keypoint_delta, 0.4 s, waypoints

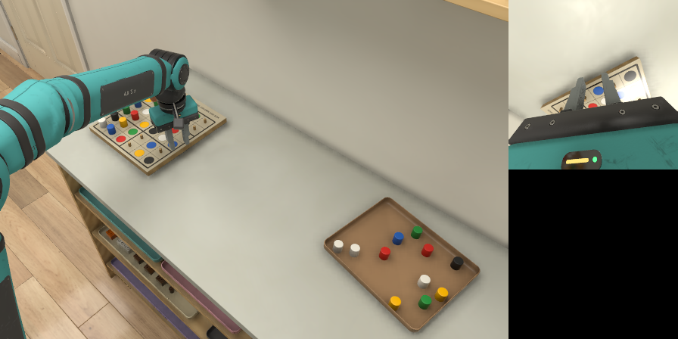R -199 805 857, 0 100 1, -86 0 -51, 30. Camera 886, 0 73 69, 100 0 0

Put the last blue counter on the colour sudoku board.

R654501426499500501501500498
